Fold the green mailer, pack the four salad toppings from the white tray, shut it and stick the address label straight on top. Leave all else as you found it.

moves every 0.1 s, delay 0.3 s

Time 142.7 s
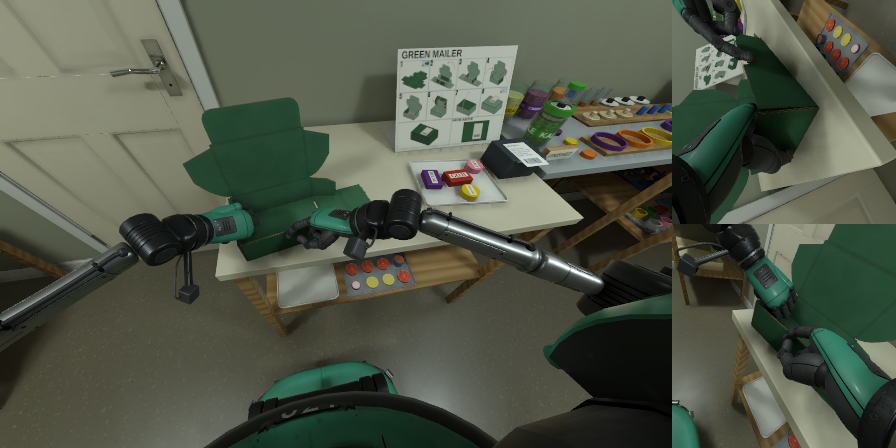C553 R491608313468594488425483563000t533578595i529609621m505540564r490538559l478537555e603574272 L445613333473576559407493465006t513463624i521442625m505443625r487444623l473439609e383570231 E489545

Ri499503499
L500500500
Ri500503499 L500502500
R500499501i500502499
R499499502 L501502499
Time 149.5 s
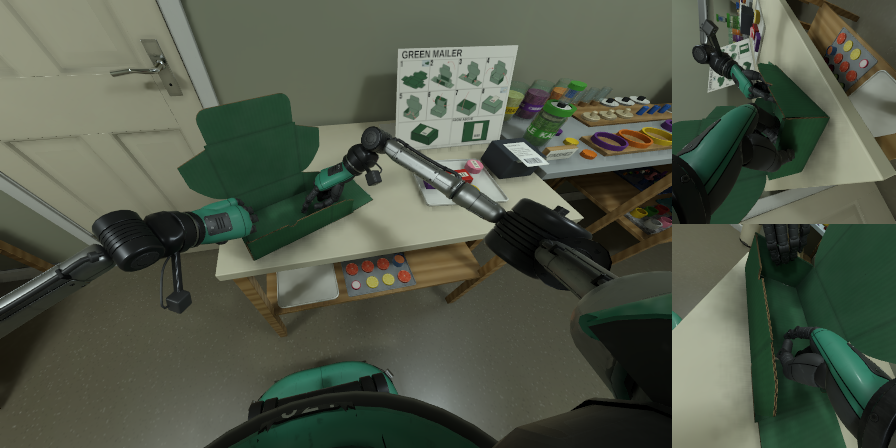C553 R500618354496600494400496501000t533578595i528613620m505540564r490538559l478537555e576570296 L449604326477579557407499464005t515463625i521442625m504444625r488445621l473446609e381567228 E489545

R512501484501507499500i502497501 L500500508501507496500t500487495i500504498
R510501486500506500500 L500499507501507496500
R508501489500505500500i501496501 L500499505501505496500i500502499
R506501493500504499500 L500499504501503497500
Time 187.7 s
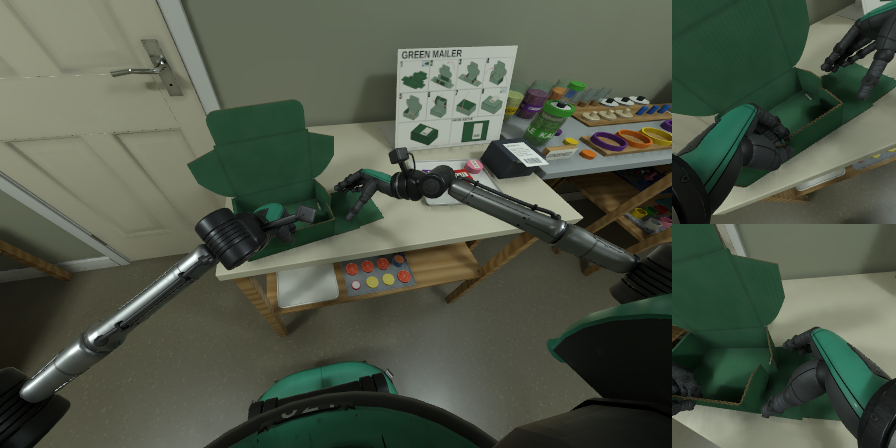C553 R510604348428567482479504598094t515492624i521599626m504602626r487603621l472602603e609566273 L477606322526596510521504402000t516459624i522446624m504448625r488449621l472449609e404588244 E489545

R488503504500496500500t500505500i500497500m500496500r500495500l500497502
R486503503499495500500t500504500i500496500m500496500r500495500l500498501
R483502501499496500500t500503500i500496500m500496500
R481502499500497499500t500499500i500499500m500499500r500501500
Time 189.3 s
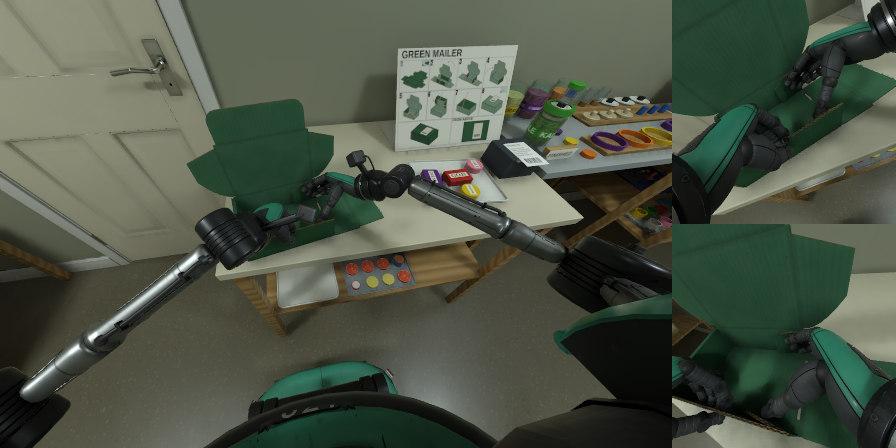C553 R489606346430567475469504595096t514490623i521608623m504605626r487607622l472605602e596573281 L477606322526596510521504402000t516459624i522446623m504448625r488450621l472449609e404588243 E489545

R517499506t501505502i499493503m500499500 L501504501
R526498510t500504501i499494502
R530498512t499501501i500498501
R530498512t500497499m500501500
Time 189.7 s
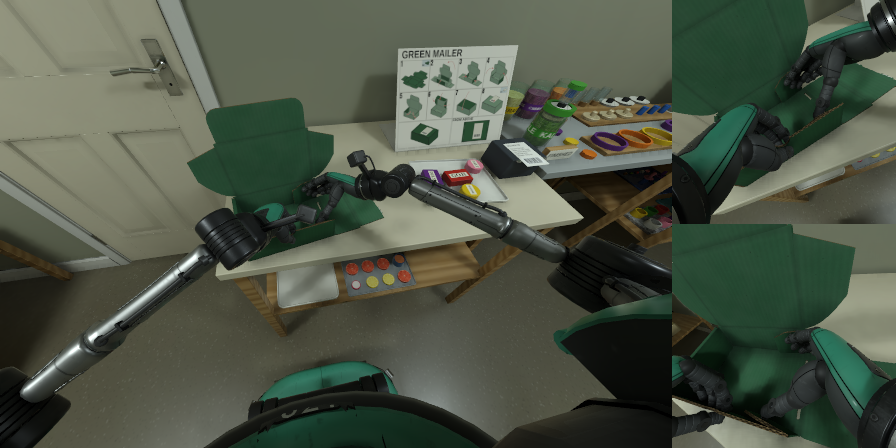C553 R491606346430567474468504595096t516490623i522608623m504606625r487607622l472605602e597573281 L477606322526596510521504402000t516459624i522446623m504448625r488450621l472449609e404588243 E489545

R524498510t500496499i500502499m500498500r500497500l500498501
R517499507t500495499i500504499m500502500r501500500l501500500 Li498513494
R509500504t500496499r500501500l500501500
Rt500497499
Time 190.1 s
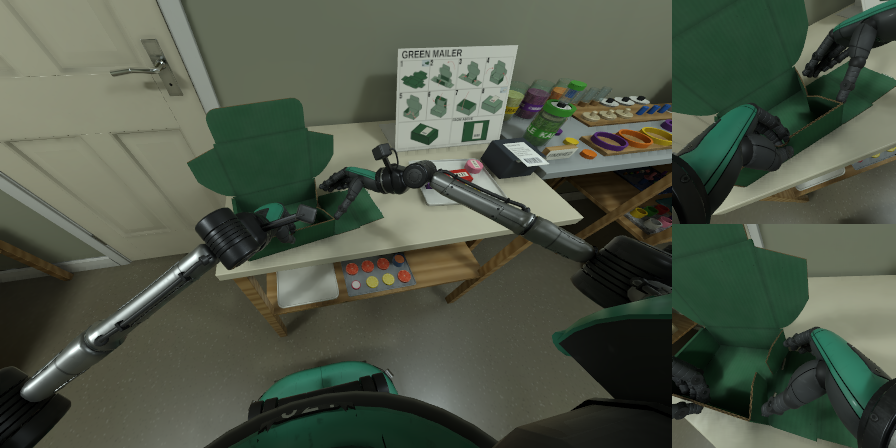C553 R504604351430567475469503595096t515492624i521603625m504605625r487606622l472604602e603569278 L477606322526596510521504402000t516459624i522446623m504448625r488450621l472449609e404588244 E489545

hold
hold
Li500514493m501512493
R501500501
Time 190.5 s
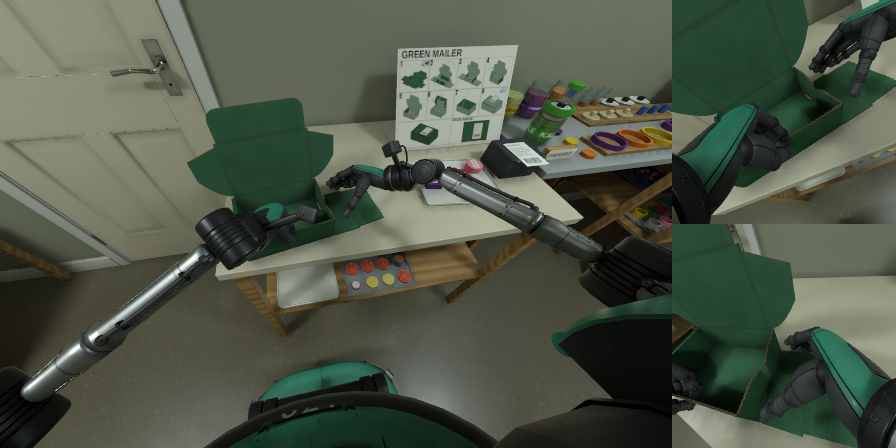C553 R506604352430567475469503595096t515488623i521606624m504607625r487607622l472604602e603569278 L477606322526596510521504402000t515459624i520446623m504448625r488450621l472449609e404588244 E489545

R502499501502499499500
R505498500504498498500t500503501i500497501m500496500r500496500l500498501 Li500514494m502510495
R508497499507497497500t500504501i500496501m500495500r500495500
R511496499509496495500m500495500r500495500l500496502
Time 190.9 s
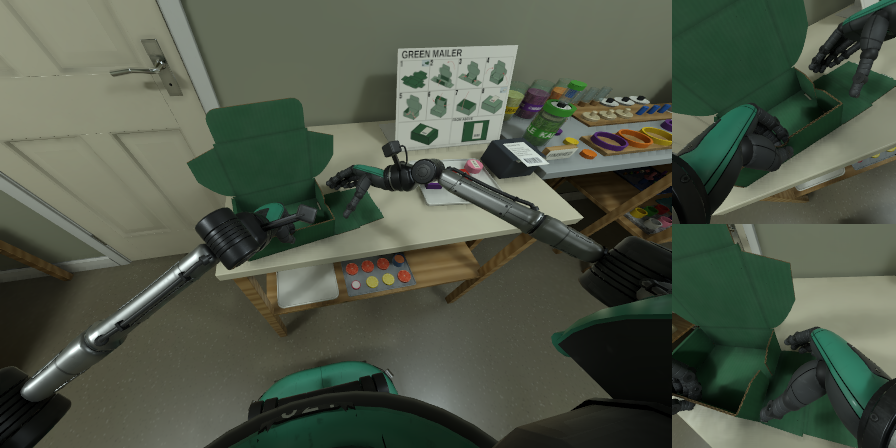C553 R506604352430567475469503595096t515487623i521606624m504607625r487607622l472604602e603569278 L477606322526596510521504402000t515459624i520446623m502449625r488450621l472449609e404588244 E489545

R514495499512495494500t500505501i500496501m500495500r500495500 L501504500499500500500i497512494
R516494499514494494500t500508501i500494500m500495500r500495500l500497502 L500502501498500500500
R516494499514494493500i500494500m500495500r500495500 L499499502496501500500
R516494498514494493500t500505500i500496500m500495500r500495500l500496502 L498495504494502499500i500514493m502511494
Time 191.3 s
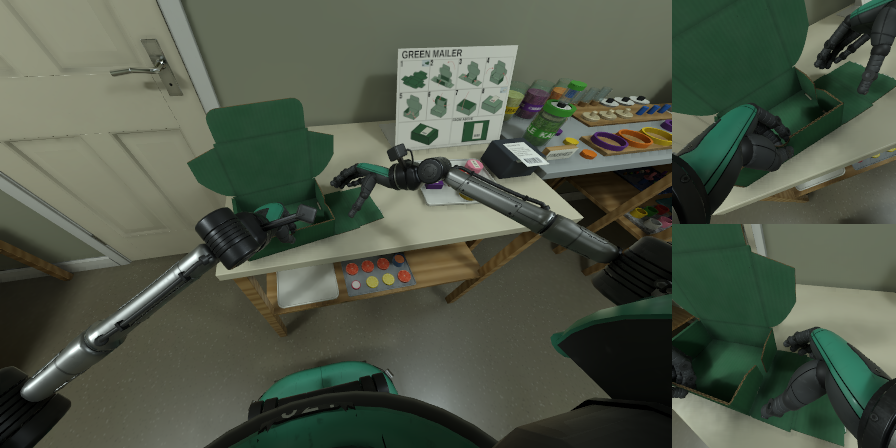C553 R510603351436574479464495593096t515491624i521602625m504602625r487602622l473598606e606567276 L477606322526596510521504402000t516459624i523446623m503449625r488450621l472449609e404588244 E489545

R516494498515493493500t500504500i500495500m500495500r500495500l500498501 L496489507492503498500
R516494497515493493500t500504500i500495500m500495500r500495500 L496484508490504498500
R516493498515493493500t500504500i500495500m500495500r500495500l500497501 L496482509489504498500
R517495498515494492500t500507500i500495500m500495500r500495500l500496501 L496483510488505499500
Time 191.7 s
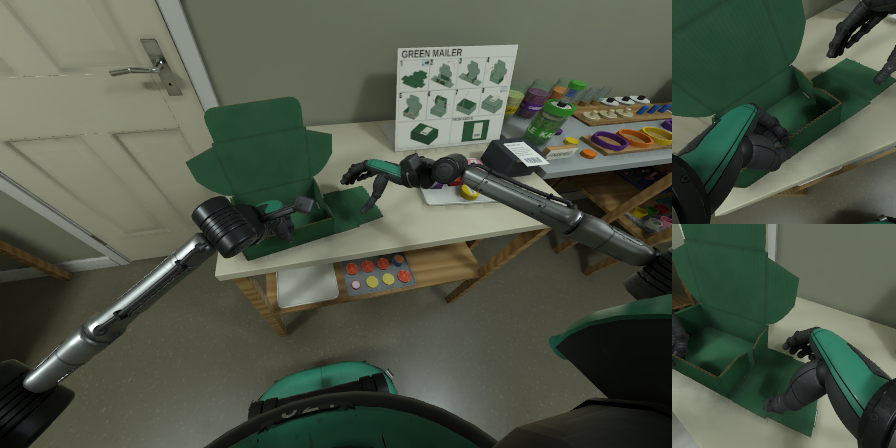C553 R517601350445583491455480587081t515499625i521595625m504595625r487595622l473594607e610562273 L477605322527596503519497402000t515459624i521446623m503448625r488450621l472449609e404588245 E489545

R516494498515494492500t500504500i500495500m500495500r500495500l500497501 L496484510488505499500t499473487i498513494m501512493r501501500
R516494497515493493500t500506500i500492500m500492500r500495500l500494501 L496485511488505499500
R516495497514493493500i500495500m500495500r500495500l500493501 L496487510489505499500
R517496497514493494500t500507500i500493500m500493500r500492500l500491500 L497490509490504499500i500514493m503510495
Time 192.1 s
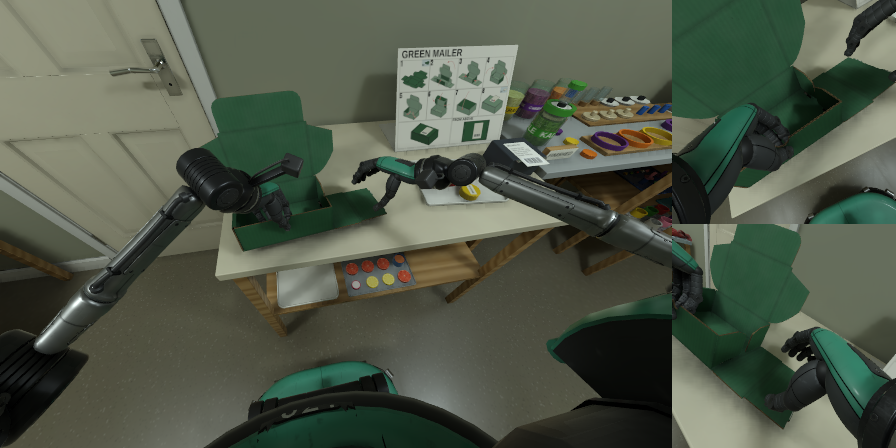C553 R524599350456590505444468576069t515505625i521589625m504589625r487589622l473590609e615557268 L475598325529594485511481402000t516459624i522446623m504448625r488450621l472449609e406584253 E489545

R516498495512493496500t500510500i500495500m500495500r500495500l500496500 L498492507492503500500e504489514
R516500493511492499500t500511500i500492500m500492500r500493500l500497500 L499494505495502500500
R516502492509491502500t500509500i500495500m500495500r500495500l500496500 L499497502498501500500i498512494
R517506491507491505500t500504500i500495500m500493500r500492500l500492500
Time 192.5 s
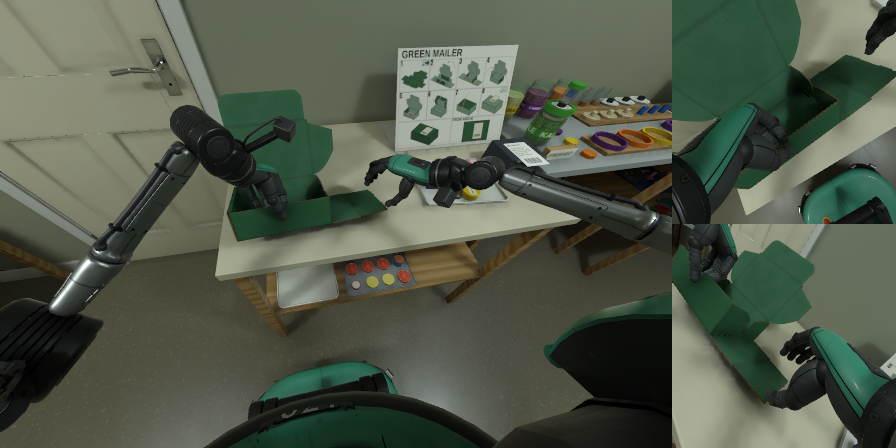C553 R532597349464591520433459563055t515511625i521581625m504581625r487581622l473581609e619551264 L474593329529590468504466406000t515459624i522446623m501449625r488450621l472449609e410580262 E489545

R517507491506490507500t500503500i500495500r500495500l500491500e503510484
R516508490506490509500t500504500i500492500m500492500r500492500l500494500e500522482
R517509489505489509500i500495500m500495500r500495500l500496500e497531481 Lt500473487m504511493
R517509490505490509500t500507500i500495500m500495500r500495500l500495500e494535481
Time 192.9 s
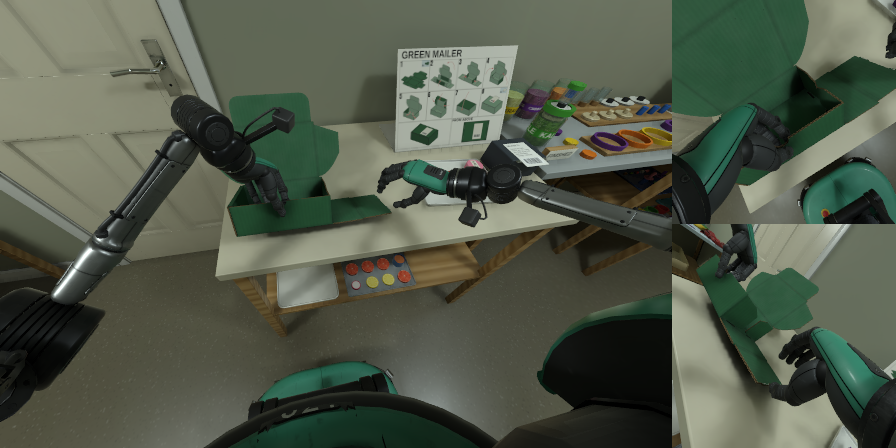C553 R538598346458587526428450549037t515521625i521574625m504573625r487574622l473575609e622547258 L474592329529589465503463407000t515459624i523446623m501448625r488449621l472449609e411578265 E489545

R514508491504491508500i500495500m500495500r500495500l500495500e491534484
R510507492503493506500t499505500i500495500m500495500r500495500l500495500e490529488 Li497513494m499514492
R507505494502494504500i500499500m500499500r500496500e491521493 L500499500
R504504496501496502500t501511497i500494498m500497499e494513496
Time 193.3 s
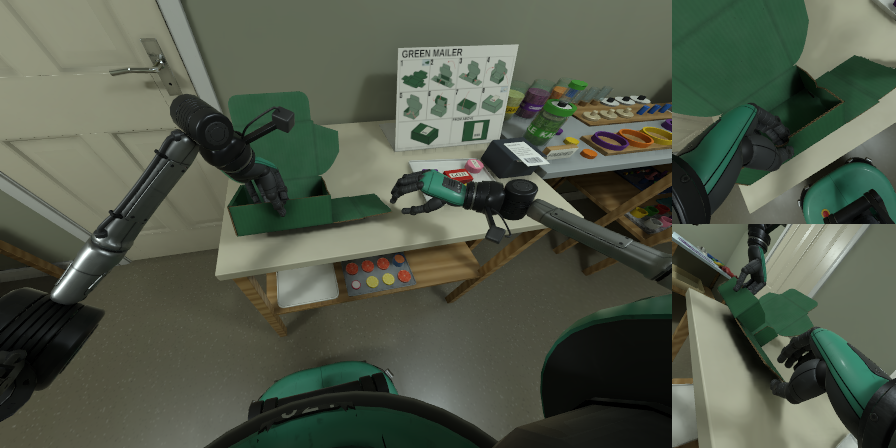C553 R544601342442577525430437532023t516528625i521566626m504566625r487566622l472567609e620561249 L474592329529589465503463407000t516459624i523446623m508448625r488449621l472449609e411578265 E489545

R502501499t500501500i500499500m499500500 Li500514493m503511493
Rt501509497i500495499m500497499 L500500500499500500500
Rt501514495i500493498m500496499
Rt500498500i500501500m500501500 Lm499513492
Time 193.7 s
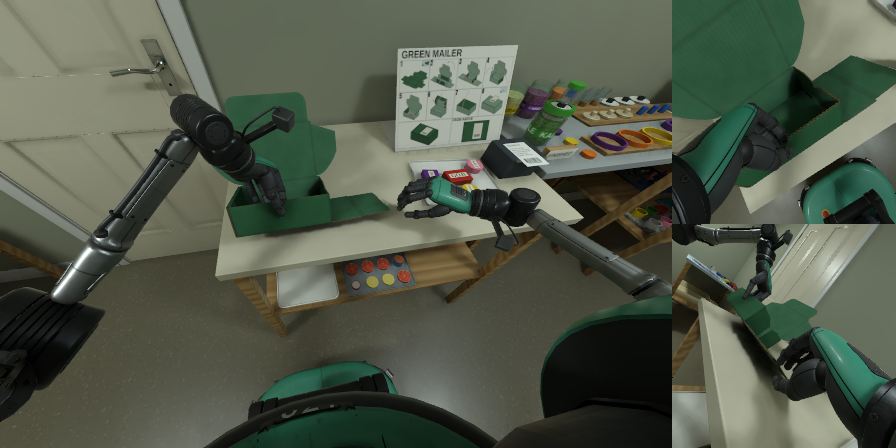C553 R546603340438574524430433526012t516535624i521561625m504562625r487562622l472564609e618567247 L474592330529589465503463407000t514459624i519446623m501449625r488450621l472449609e411578265 E489545

R500501500t499492503m500501501 L500500500
R499503499i500505502 Li499513494m498514492
R498507499e494511497
R496512499t500499500e490517497
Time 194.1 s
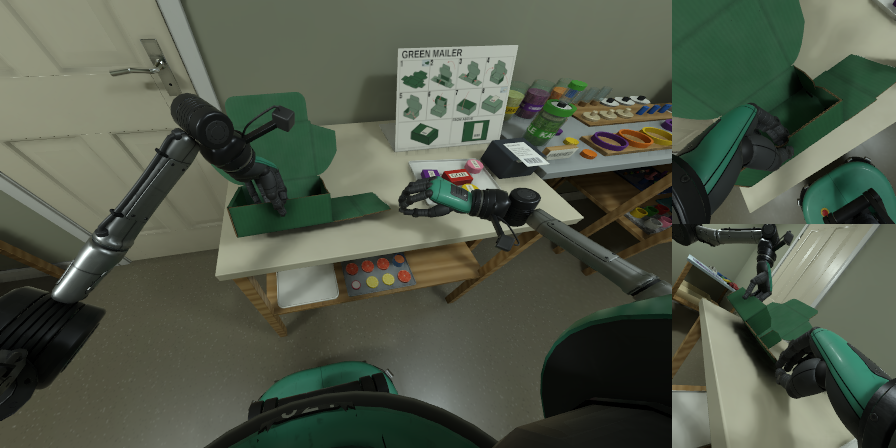C553 R546603340438575523430433526009t516537623i521560624m504562625r487562622l472564609e618567247 L474592329529589465503462407000t516459624i521446623m508448625r488450621l472449609e411578265 E489545

R494516499e491516498 Lt500473487m501511494
R491517498e493512500
R488515497e494509501 L500501499501500500500
R484510497 L500502497503500501500
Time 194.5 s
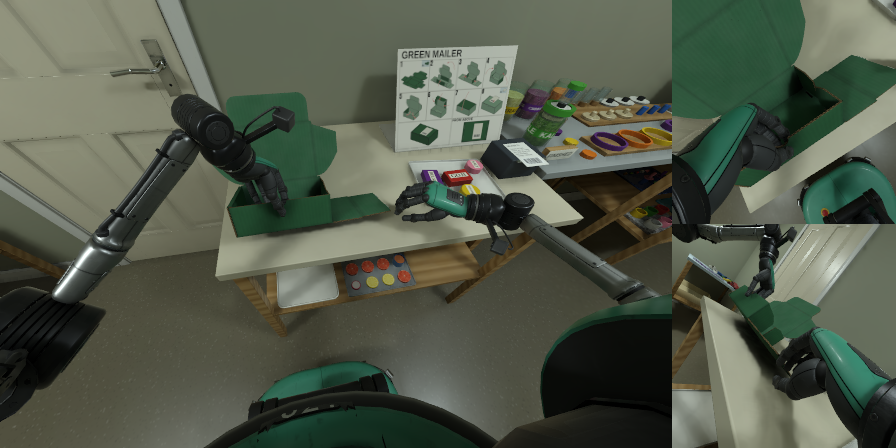C553 R545607340438574524430433526014t515532625i521562626m504562625r487562622l472564609e615571246 L474592330529589465503462407000t515459624i522446623m502449625r488450621l472449609e411578265 E489545

R482506496 L500506494506501501500
R483502497 L501509491509501500500
R485499497 L502513488512500500500
R489498498m500506502 L503516486514500500500
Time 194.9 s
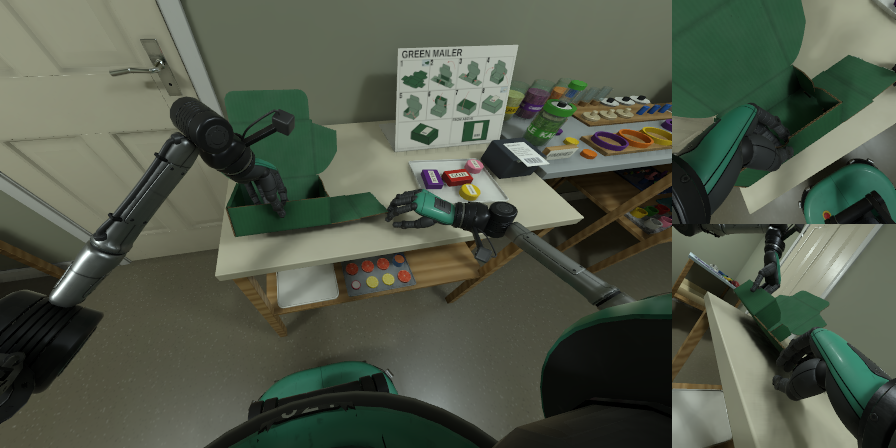C553 R540612339438575524430433526013t515532624i521562626m504558624r487562622l472564609e613575246 L474592329528590467503465406000t515459624i522446623m501449625r488450621l472449609e410578264 E489545

R492498499 L503518486515501500500
R494498500m500507502 L503518487514501499500t502471486m503509496
R495498500m500506502 L503517489513501499500
R496498499m500506502 L503516492510500499500r500502499
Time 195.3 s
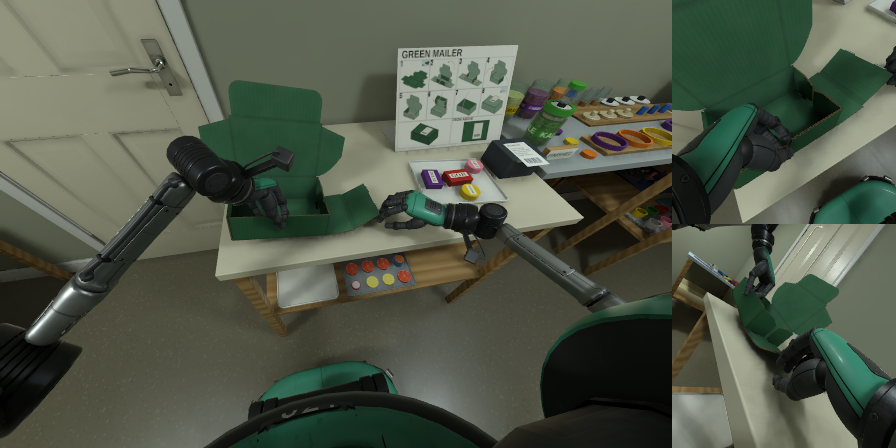C553 R535612339438575524430433526013t515533624i521562626m504558624r487562622l472564609e612577247 L474599325527595484503482402000t514460624i522447623m502450624r488451621l472449609e405582255 E489545

R496498499 L503514493508500499500
L503510495506501500500
Rm500501501 L502506497
L502506498501501500500
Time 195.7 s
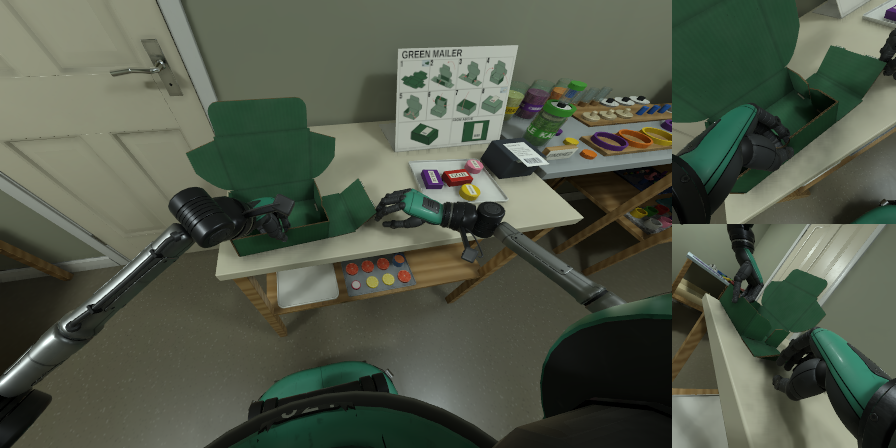C553 R534611339438574524430433526015t515533624i521562626m504564626r487562622l472564609e611577248 L474606322528596501503500400000t515460624i522446623m503450624r488452620l472449609e400586242 E489545

Rm501500500
Rm501499500
Rm500499499 L502506499499500500500
Rm500499499
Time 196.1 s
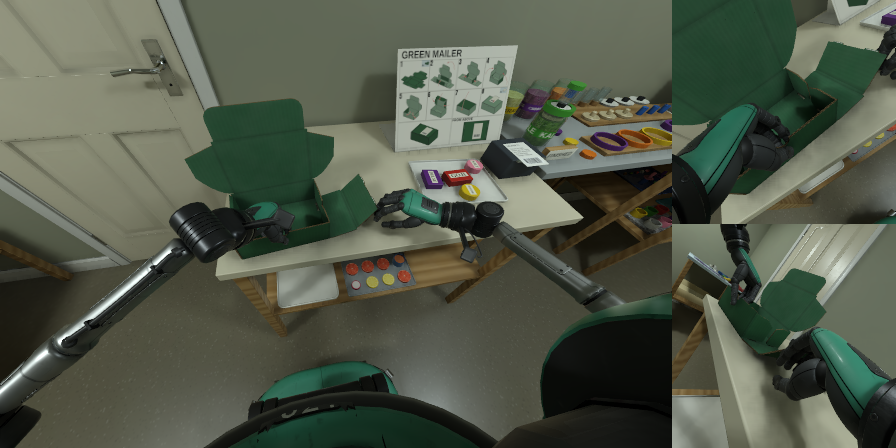C553 R533611339438574524430433526015t515533624i521562626m504564627r487562622l472564609e611577248 L474606322527596505502505400000t516460624i522446623m503450624r488452620l472449609e399586240 E489545

Rm500499499
R498499502500498500500
R497498505500496500500t500498500i500501500m500501500r500501500l500501500
R494497509500492501500t500497500i500503500m500504500r500503500l500503500
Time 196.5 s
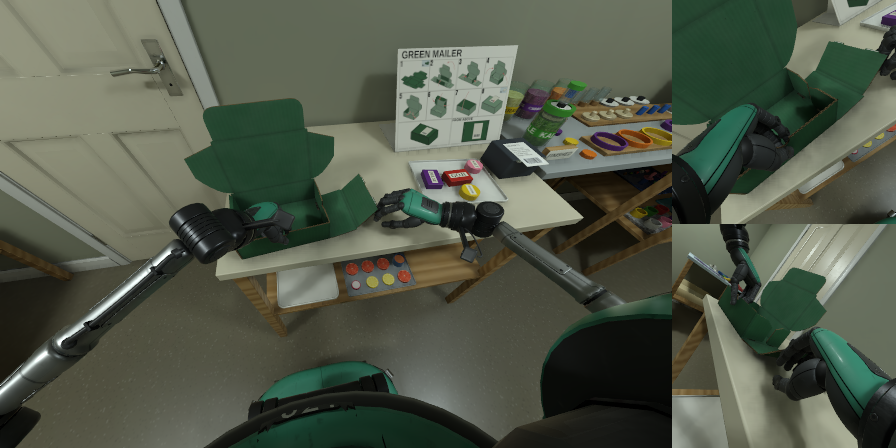C553 R533611339438574524430433526014t515533624i521562626m504562625r487562622l472564609e611577248 L474606322527596505503505400000t516460624i522446623m503450624r488453620l472449609e399586240 E489545

R492496513500489501500t500499500i500501500m500503501r500501500l500501500
R489493516500486501500t500496500i500504500m500508501r500504500l500504500
R487490518500483501500t500499500i500501500m500505501r500501500l500501500
R485487516500482501500t500495500i500505500m500508500r500505500l500505500
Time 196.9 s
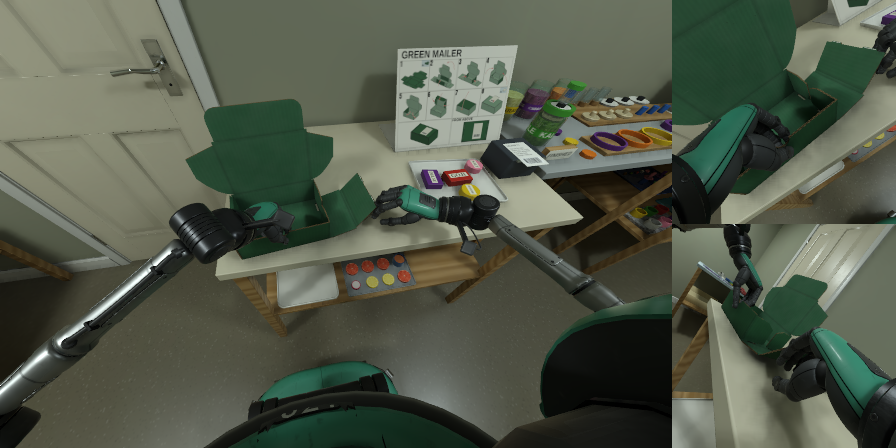C553 R532610341435574519429432520017t515531624i521563626m504562625r487564622l472566609e610578252 L474606322527596505503505400000t516459624i522446623m503450624r488453620l472449609e399586240 E489545

R483483512500483502500t500499500i500501500m500504500r500501500l500501500
R482481507500485502500t500494500i500506500m500509499r500506500l500506500
R480480504500486501500t500499500i500501500m500504500r500501500l500501500e482493528
R478482501500487501500t500493500i500506500m500509500r500506500l500506500 Lt500472486i498515493m501508496r500501499
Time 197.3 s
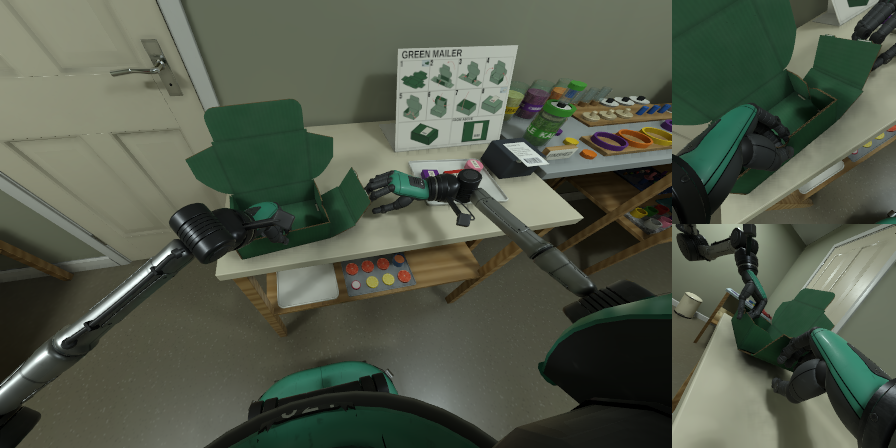C553 R527605347431572503428431503025t515527624i521567626m504569625r487567622l472569609e601581267 L474606322527596505503505400000t516460624i522446623m503450624r488453620l472449609e399586240 E489545

R477485500500489501500t500498500i500501500m500504500r500501500l500501500
R476489498499491500500t500493500i500507500m500509500r500507500l500507500
R475492497500492500500t500498500i500502500m499504500r500502500l500502500 Lt500471486r500499501
R475496496500494500500t500493500i500507500m499508500r500507500l500507500
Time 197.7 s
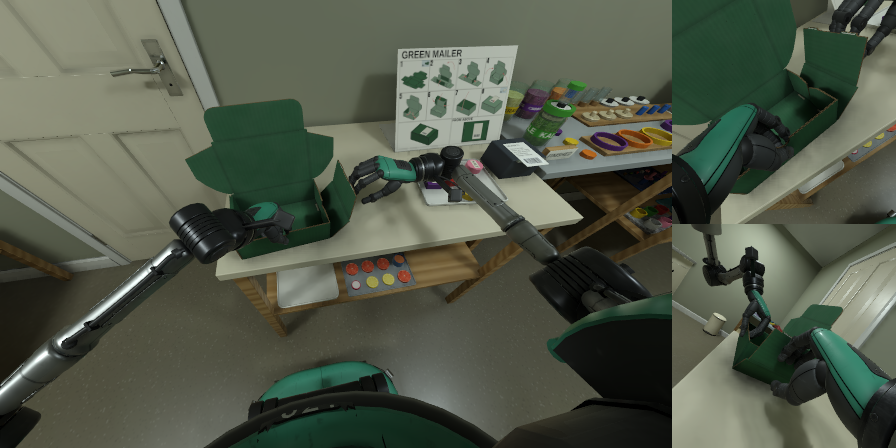C553 R517597348430571488431429487037t515522624i521572626m504576625r487572622l472574610e590579281 L474606322527596505503505400000t516460624i524446623m503450624r488453619l472449609e399586240 E489545

R476499495500496500500t500492500i500507500m500509500r500507500l500507500
R477502495500498499500m500509500
R478504494501499498500
R480507494501499496500m500503500
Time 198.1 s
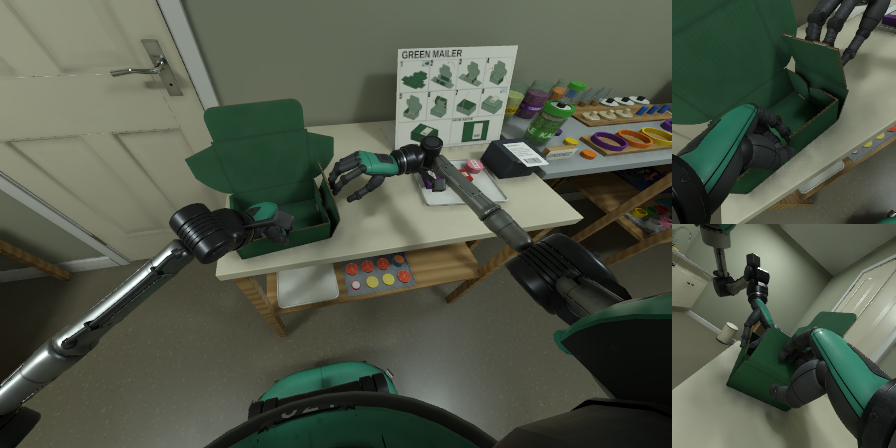C553 R508595346432571482432429482047t514517624i521577626m504582625r487577622l472580610e585579285 L474606322527596505503505400000t516460624i524446623m503451624r488452620l472449609e399586240 E489545

R482509494502500494500t501502500i500499500m500504500r500499500
R483511494503500491500i500498500m500496501r500498500l500497500e500497503
R485512495504500487500t500503500i500498500m500494501r500497500
R488513496505500484500t500504500i500497500m500488501r500496500l500497499
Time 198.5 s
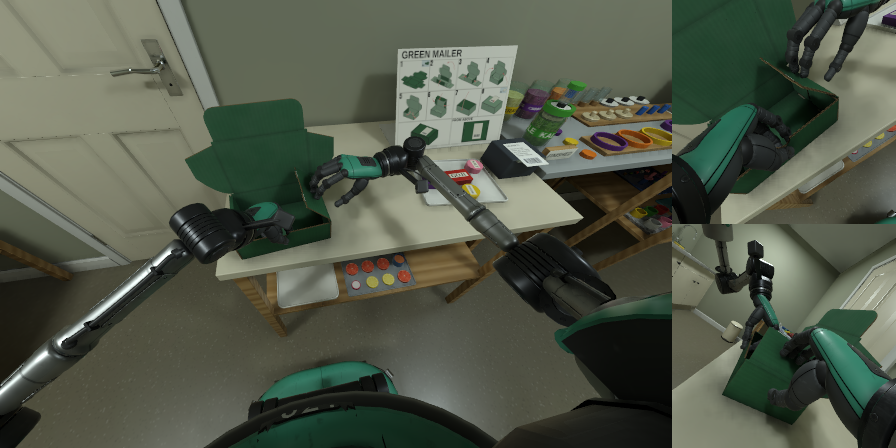C553 R499597344435574481429432479057t514512624i521580626m504588625r487582622l472584610e581580287 L474606322527596505503504400000t516460624i524446623m503451624r488452620l472449609e399586240 E489545

R491513497506500483500t500506500i500496500m500501500l500498499 Li495516492r500501500
R495512498506500482500t501510499i500494499m500501499l500498500
R497511499506500481500t500506499i500497499m500504499r500499500
R498510499506500482500t500506500i500496500m500499500r500497500l500497500
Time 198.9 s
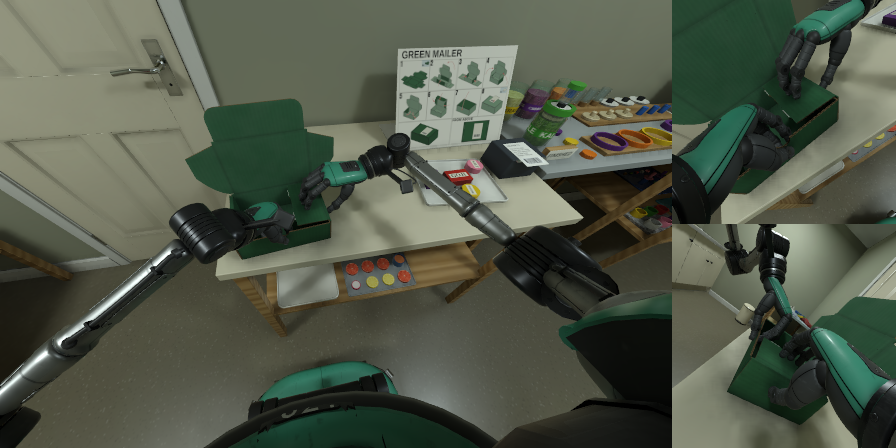C553 R493603342453587486416451475047t515516624i521577625m504581626r487578622l472580609e581577289 L474606322527596505503505400000t517460624i525446623m503451624r488452620l472449609e399586240 E489545

R498509499506500482500t500504500
R498507500506500482500m500498500
R499506500506500481500t500505499i500497500m500497500r500497500l500498500 Li493517491
R500505501505500483500i500497500l500498500
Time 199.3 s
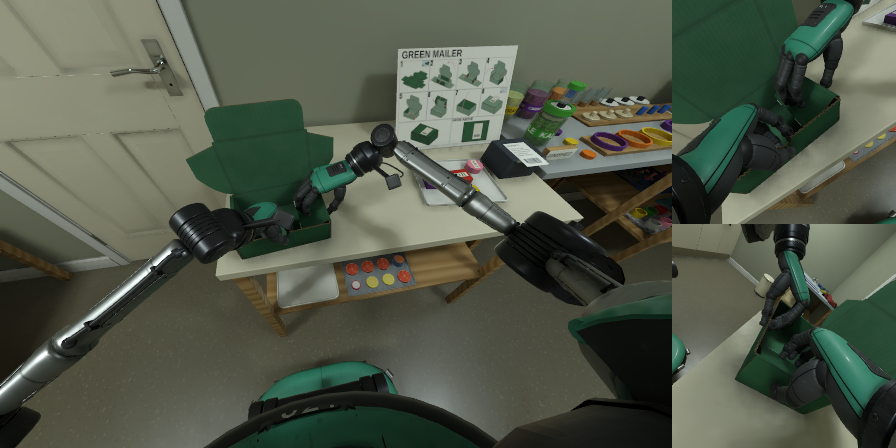C553 R493607342475597493407474473043t515521624i521573625m504584625r487576622l472578609e581573292 L473606322527596505504504400000t518461624i527447623m503452624r488453620l472449609e399586240 E489545

R500504501505500485500i500497500m500498500l500498500
R500504501504500489500t500503500i500497500m500498500r500498500l500498500e494490508 Li501514494r500501499
R500503500502500492500t500503500i500497500l500498500 Li503512495
R500502501501500496500t500501500i500498500r500498500
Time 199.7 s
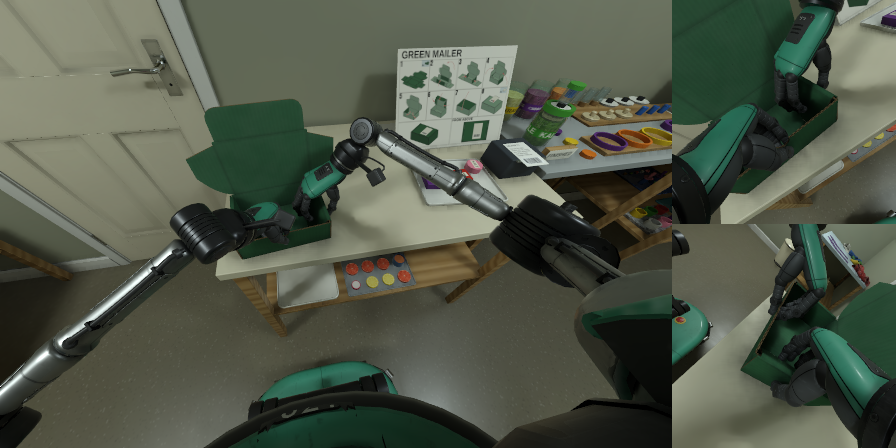C553 R494609342500600500404500472036t515524623i521571625m504580625r487573622l472575609e578569297 L474606322527596505503505400000t516459624i518447622m502450624r488453620l472449609e399586240 E489545

Ri500499500l501498500 Li500515493
Rt500499500i500501500
R501501501500500500500
Rt500499500 Lt498472486i497516492m502508496
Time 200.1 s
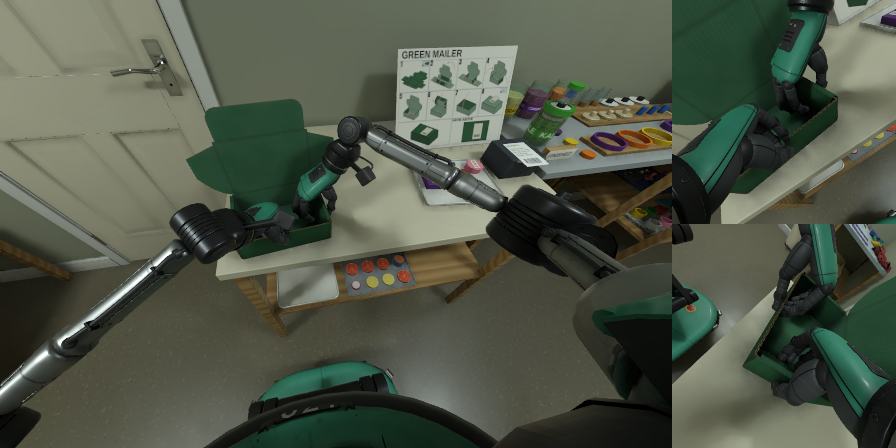C553 R494610342510599503404510472034t515525624i521569625m504579625r487570622l472573609e576566299 L474606322527596505503505400000t516459624i522446623m502450624r488453620l472449609e399586240 E489545

hold
R501501501501500501500t500499500m500501500
R500501503504500502500t500495500i500505500m500496500r500505500l500506500 L501505500498500500500
R500502507509500504500t500497500i500501500r500503500l500504500
R500502511515500506500t500498501i500501500m500495500 L501505501497500499500
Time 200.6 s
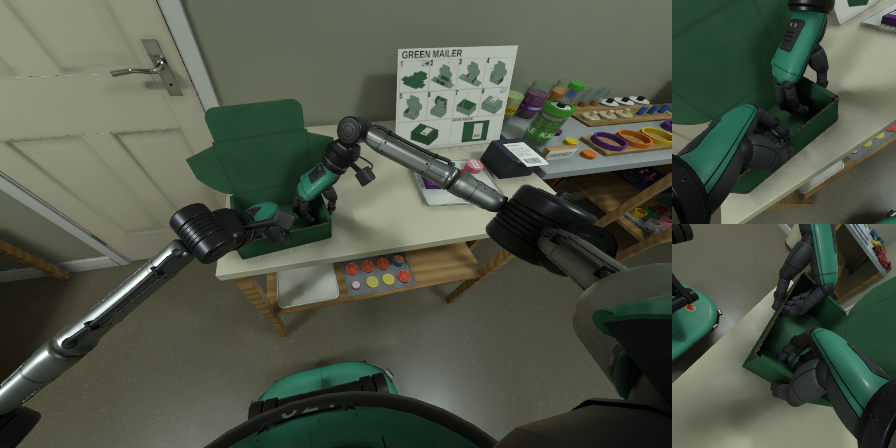C553 R494610342510599503404511472036t515524624i521570625m504579625r487570622l473572609e576566299 L474606322527596505503504400000t517459624i522446623m503450624r488453620l472449609e399586240 E489545

R500502513520500508500t500502501i500501500m500495500r500497500l500497500 L500505502496500499500
R500504514523499509500t500499500i500500501m500499500 L499505502496500499500
R499505514524499509500t501507499i500496500r500497500l500496500 L499505502
R499507513523500508500 L499505502498500500500t497472486m502507497r500502499
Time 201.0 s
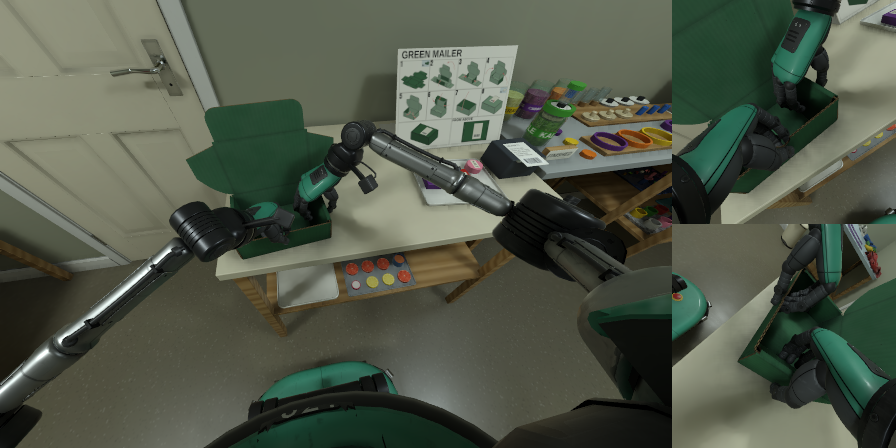C553 R494610345505599515404509474039t515521624i521574625m504575625r487574622l473576609e579567297 L474606322528596503503503400000t517459624i521446623m503450624r488453620l472449609e400586240 E489545

R499507511521500507500i500494499m500498500r500498500l500498500
R500506508516500505500t500504500i500494499r500497500l500498500
R500504506510500503500m500497499l500498500 Lm500506497
R501502505t500504499i499494499r500498500l500498500
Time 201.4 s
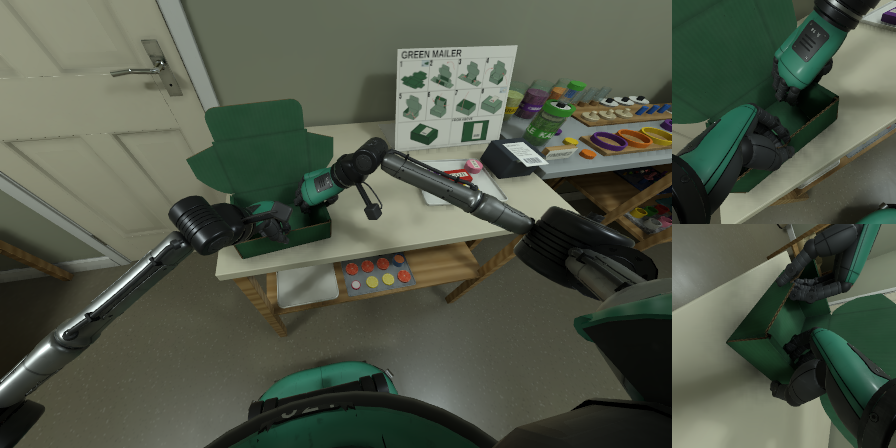C553 R493611351494588547403506476034t515525624i521574626m504574625r487570622l473572609e587570291 L474606322529596500502499400000t517460624i521446623m504450625r488453620l472449609e400586242 E489545

R502502504501500500500t500505499i499493499m500497500r500498500l500497500
R503502504t500505499l500498500
R504502503t500505499i500492499m500498500
R504502503t500506498i500490498m500497499r500498500l500499500 Lt496472485
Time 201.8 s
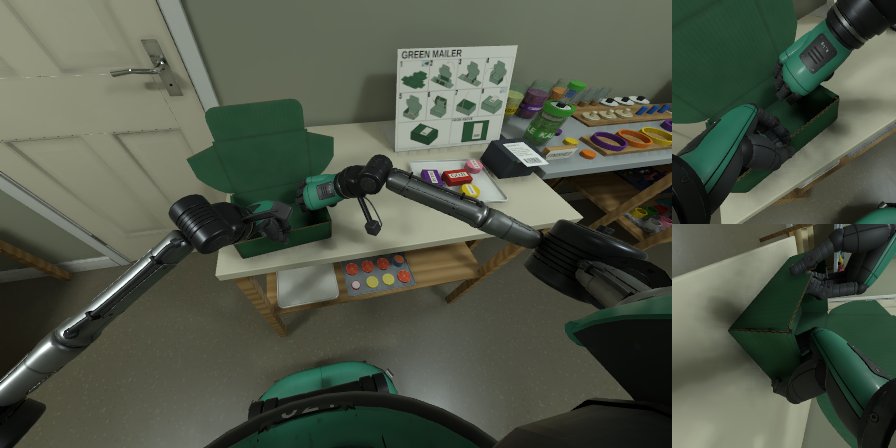C553 R492612354490579561403505476027t516529623i521572625m504571624r487567622l473570609e590572288 L474606322529596500502499400000t517459624i522446623m505450625r488453619l472449609e400586242 E489545

R504502504t500507498i500489498m500496499l500498500
Rt500507498i499488498m500496499
Rt500508498m500496499r500497499
Rt500509497i499487497
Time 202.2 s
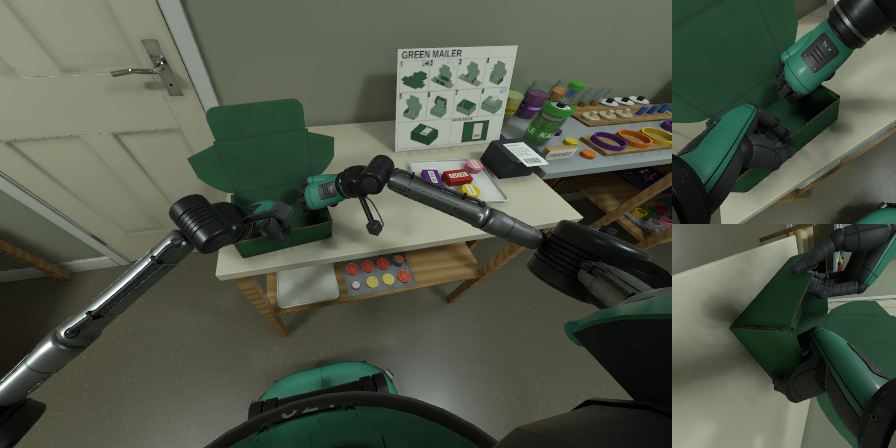C553 R493612354489578561403505476022t516533623i521572625m504569625r488565622l472568609e590572287 L474606322529596500502499400000t517459624i522446623m505449625r488453619l472449609e400586242 E489545

Rt501510497i500486497m500496499 Lt495472486r501503499
Rt501511497m500495499
Rt501512496i499486497
Rt501513496i499485497
Rt501514495i499484496
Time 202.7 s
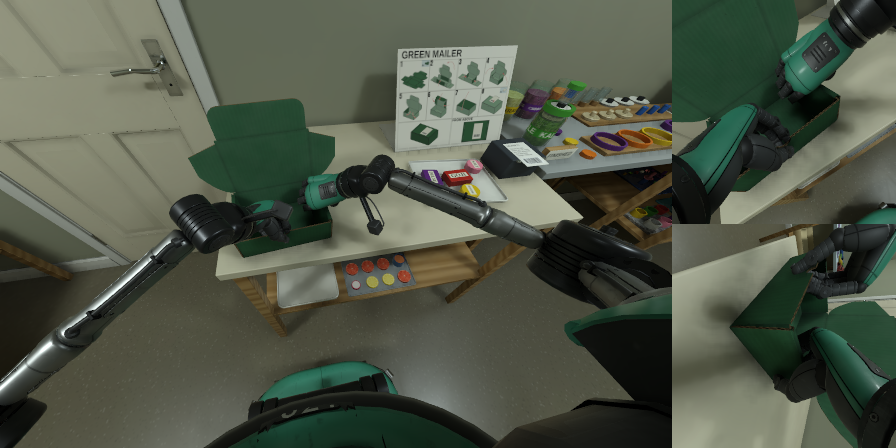C553 R493612354489578561403505476021t516534623i521571625m504568625r487564621l472566609e590572287 L474606322529596500502499400000t517459624i522446623m505449625r488453620l472449609e400586242 E489545

Rt501515494m501495498r500497499
Rt501516494i499483496m501494498
L499505500
R503502503499499501500t501517493i499482495 L499505501
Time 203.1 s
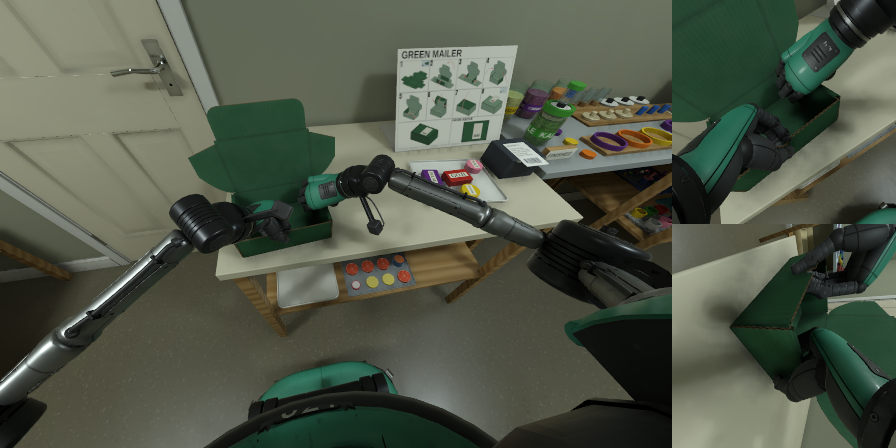C553 R493612354489578561403505476020t516534623i521571625m504568625r487564621l472566609e590572287 L474606322529596500502499400000t517459624i522446623m505449625r488453620l472449609e400586242 E489545

R503502502498498503500t501519493m500494498r501497499 L498504502
R503502501497496506500 L498504502
R503502501496493509500t502522491i500479494m500491497l500498500 L498504503
R503502500495491511500
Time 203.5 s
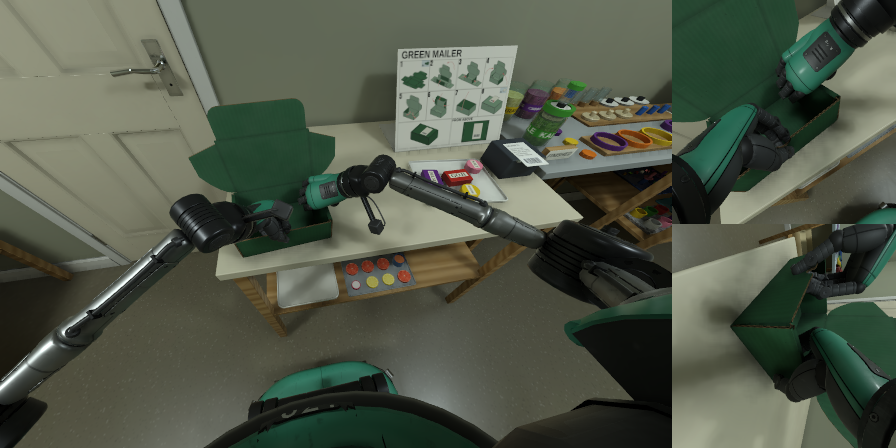C553 R494612354487579560403503475019t516535622i521570625m504568625r487564621l472566609e591572287 L474606323529596500502499400000t517459624i522446623m505449625r488453620l472449609e400586242 E489545

R502502499495491511500t503522490i500480494m500491497r500496499l500498500 Lt494472485m500505498
R500501497496494508500t503522490r500496499l500498500
R498500496498498503500t504522490i499485494m500493498r500496499l500498500
R497500496500503496500i499487496r500496499l500497500
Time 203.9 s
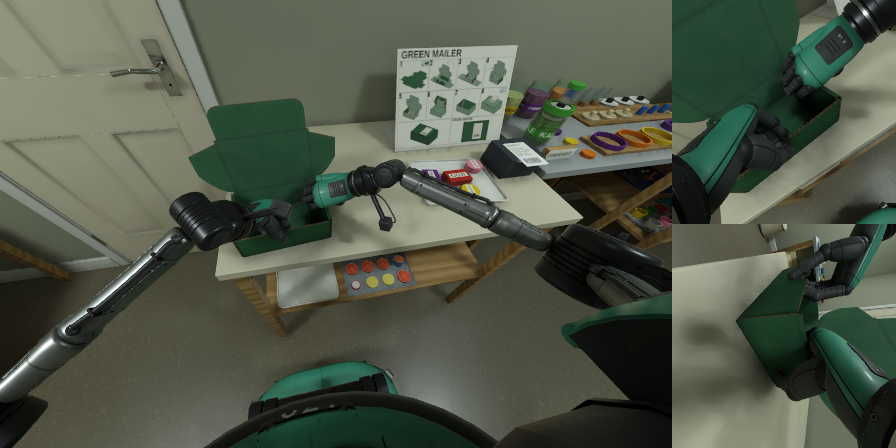C553 R494613355469578554407488464008t515540621i521562624m504563623r488562621l472564609e593572285 L473606323529596499502499400000t517460624i522447623m505450625r488454620l472449609e400586242 E489545

R496500496502507490500t505522490
R496501496504510487500t505523489m501494498r501496499
R496502497504511487500t506524489i500486495r501496499l501498500
R496502498504510488500i500485494l501498500e493497507
